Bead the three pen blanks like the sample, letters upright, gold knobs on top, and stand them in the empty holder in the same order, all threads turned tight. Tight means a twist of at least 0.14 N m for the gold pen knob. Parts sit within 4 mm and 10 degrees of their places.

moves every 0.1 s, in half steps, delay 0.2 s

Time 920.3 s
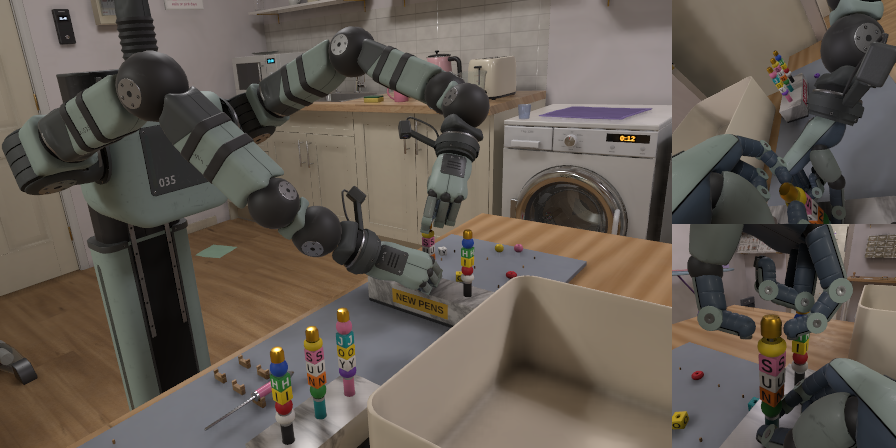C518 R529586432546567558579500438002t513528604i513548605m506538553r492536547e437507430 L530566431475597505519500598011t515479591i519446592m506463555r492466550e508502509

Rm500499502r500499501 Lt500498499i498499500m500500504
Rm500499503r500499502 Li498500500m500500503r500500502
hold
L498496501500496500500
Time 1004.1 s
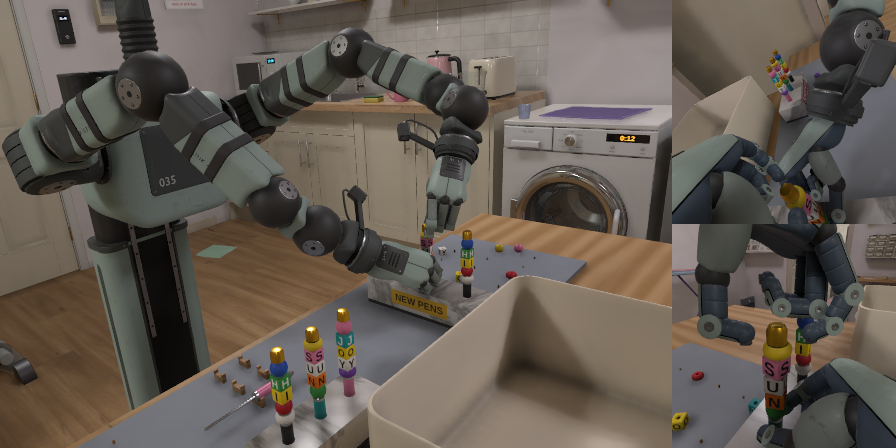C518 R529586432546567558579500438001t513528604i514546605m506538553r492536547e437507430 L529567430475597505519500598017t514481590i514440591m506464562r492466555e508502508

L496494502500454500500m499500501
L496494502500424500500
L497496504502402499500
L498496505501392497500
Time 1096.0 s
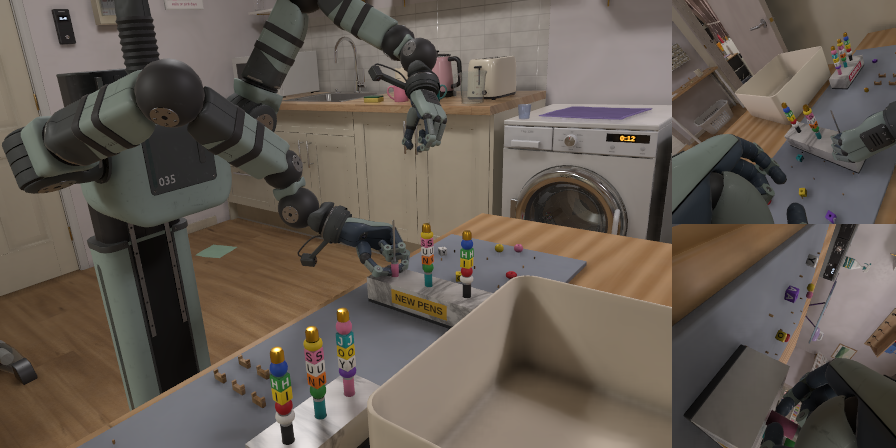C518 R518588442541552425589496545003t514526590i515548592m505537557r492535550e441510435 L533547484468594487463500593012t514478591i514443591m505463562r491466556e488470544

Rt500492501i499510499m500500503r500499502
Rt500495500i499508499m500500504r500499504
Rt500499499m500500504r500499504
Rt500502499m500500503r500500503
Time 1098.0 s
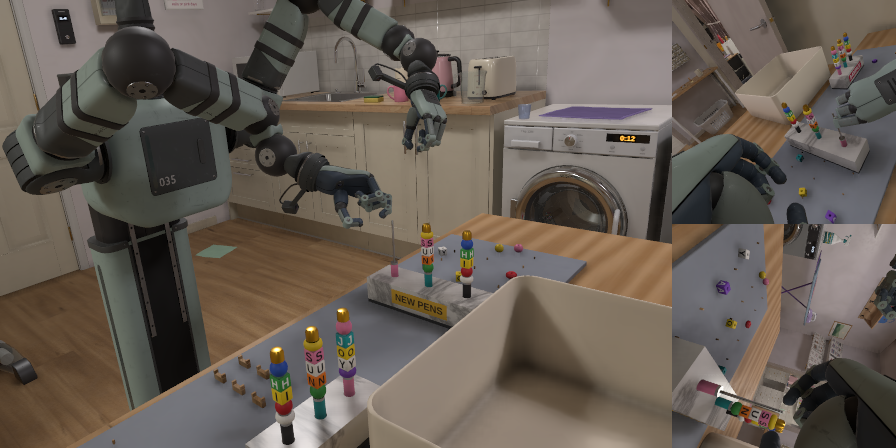C518 R508566443533563430594485531017t514519590i514560591m505537562r492534555e432499428 L533547484468594487463500593012t514478591i514443591m505463562r491466556e488470544

R434496385547536486500e395520406
R431498384548536488500e384526416
R430496383549536487500e379534429
R429496381549538487500e377540442
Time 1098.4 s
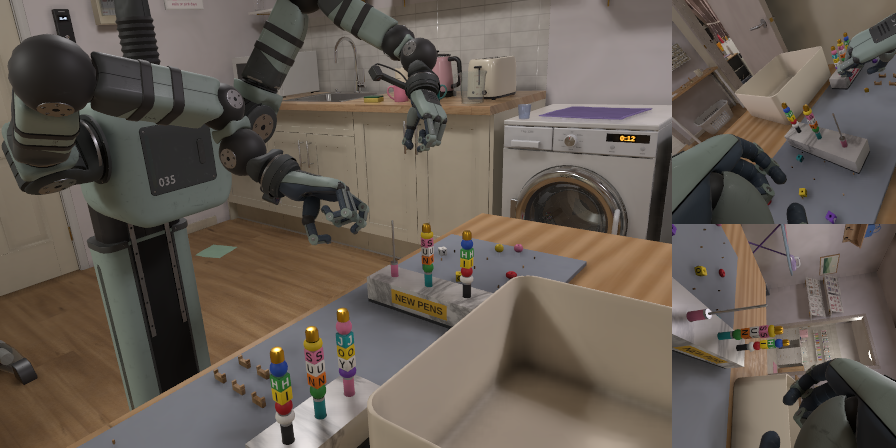C518 R495564420523583449595470496017t514519590i514560591m505537562r492534555e413501407 L533547484468594487463500593012t514478591i514443591m505463562r491466556e488470544

R429502381549538487500e382544457
R432508382547536486500e392548470
R434524385547536486500
R436544391545536487500
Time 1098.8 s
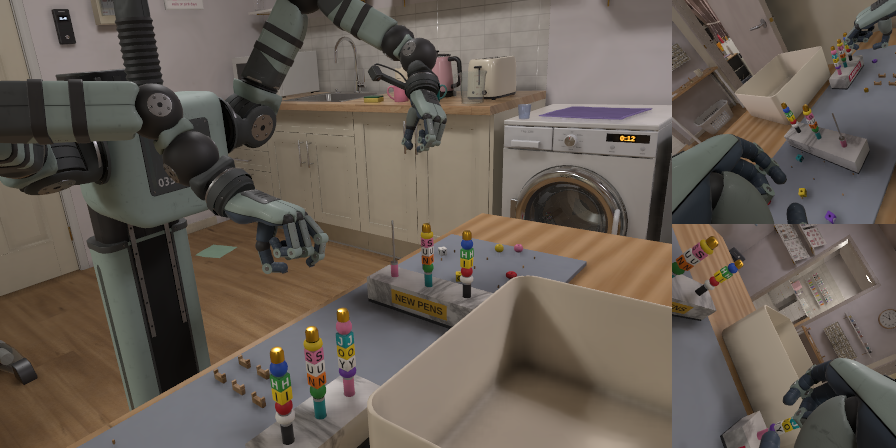C518 R481565395521595477586471459017t514519590i514560591m505537562r492534555e387509394 L533547484468594487463500593012t514478591i514443591m505463562r491466556e488470544

R441564400541532489500
R446580411538528491500
R449590418536528492500
R455586426531526492500
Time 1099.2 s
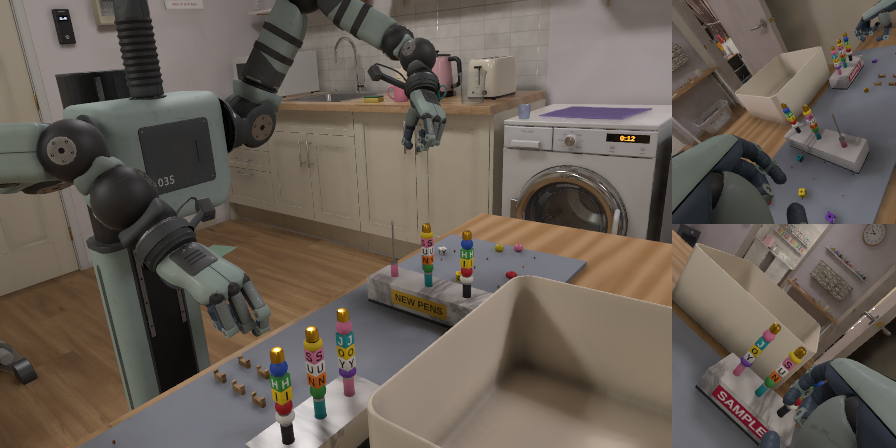C518 R468574372527596503570483430017t514519590i514560591m505537562r492534555e369520391 L533547484468594487463500593012t514478591i514443591m505463562r491466556e488470544

R464566444523520493500
R476544465515512495500
R488522484507506497500
hold
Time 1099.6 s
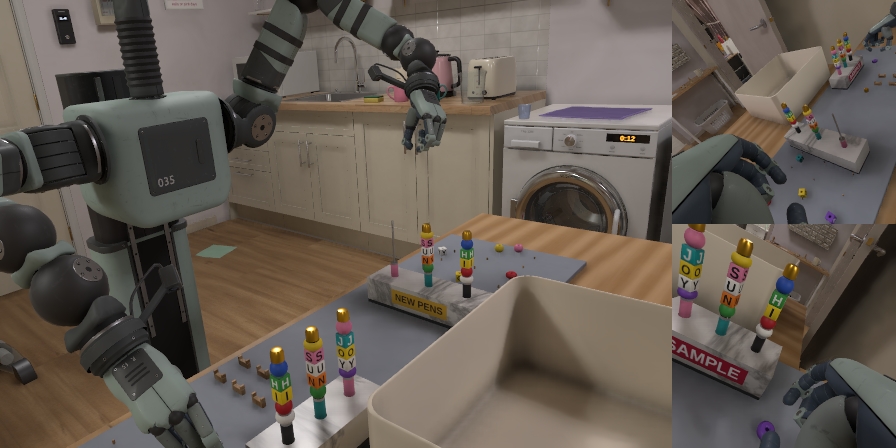C518 R459591357534592520555498417017t514519590i514560591m505537562r492534555e365528391 L533547483468594487463500593012t514478591i514443591m505463562r491466556e488470544

hold
hold
hold
hold
R502496504
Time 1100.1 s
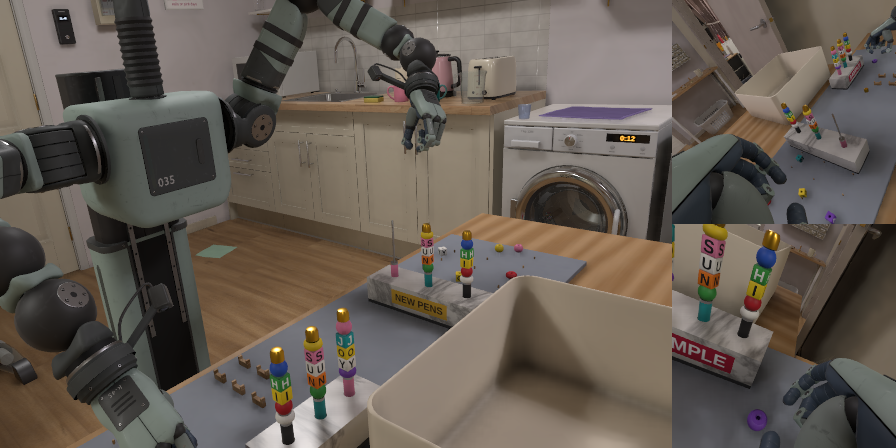C518 R458594355536591522553500415017t514519590i514560591m505537562r492534555e365529391 L533547483468594487463500593012t514478591i514443591m505463562r491466556e488470544

hold
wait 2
R509508505
R519518507
R519524507e524518495
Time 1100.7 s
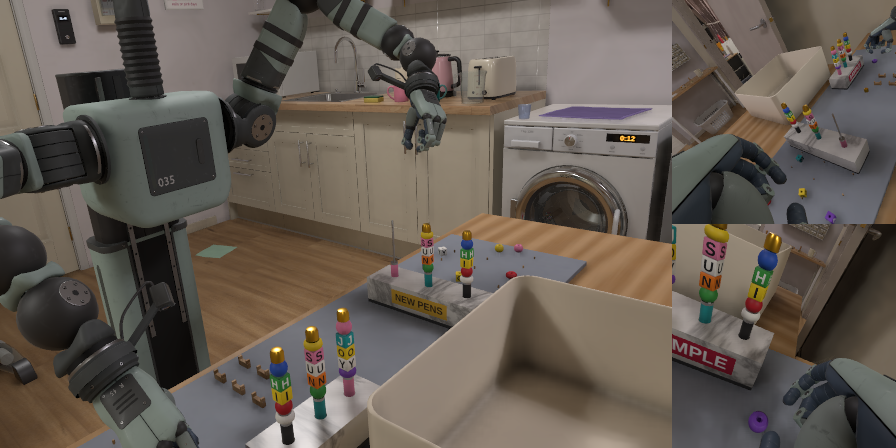C518 R458594355536591522553500415017t514519590i514560591m505537562r492534555e365529391 L533547483468594487463500593012t514478591i514443591m505463562r491466556e488470544

R511522504
R504518503
R501514502
R499510503
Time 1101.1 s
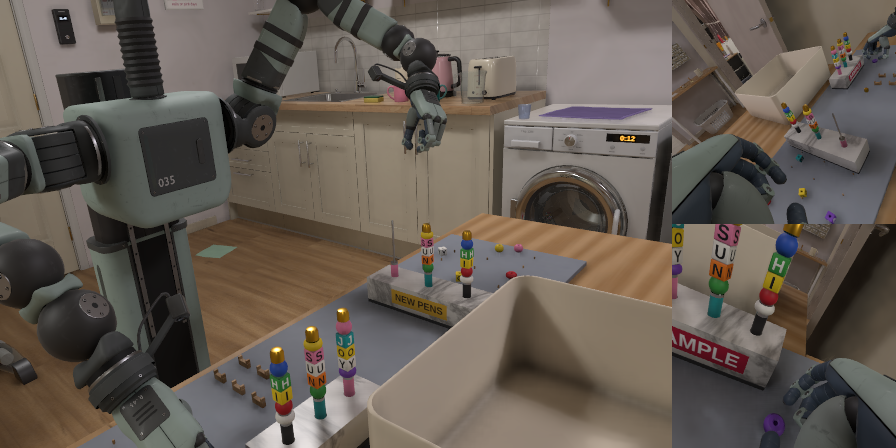C518 R462599356536591522553500415017t514519590i514560591m505537562r492534555e368532390 L533547483468594487463500593012t514478591i514443591m505463562r491466556e488470544

hold
hold
Rt500501500i500498500
Rt500505500i500495500
hold
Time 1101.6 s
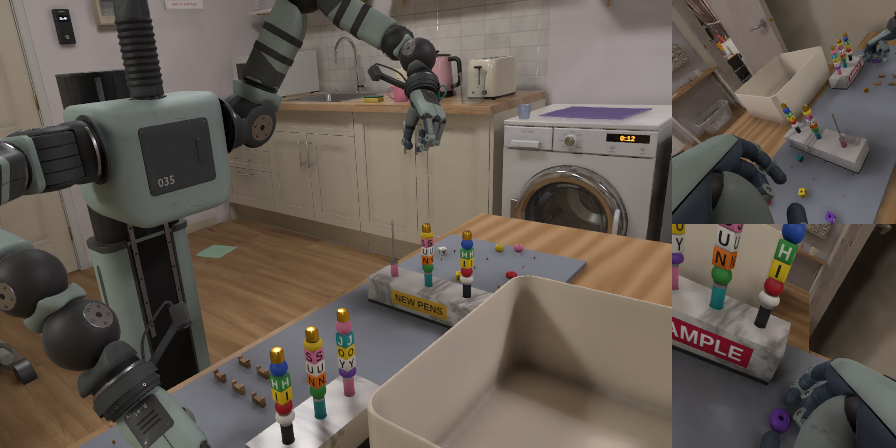C518 R462601356536591522553500415017t514519590i514560591m505537562r492534555e369533390 L533547484468594487463500593012t514478591i514443591m505463562r491466556e488470544

Ri500495500
Ri501495500
hold
Rt500502500i501495500
